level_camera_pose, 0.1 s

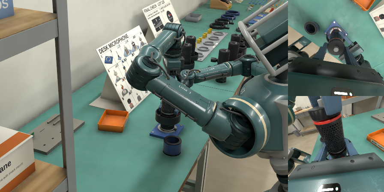R 117 698 1351, -40 26 -88, -91 0 42, 53. L 116 601 1348, 1 100 0, -10 0 99, 53. Base. Camera 795, 1 43 90, 100 -3 0
R529674588460526412409500542053 L529650587501600500490500599053 B500500500

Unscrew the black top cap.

R529675588460526412409500541044 L529650587500600499444500583044
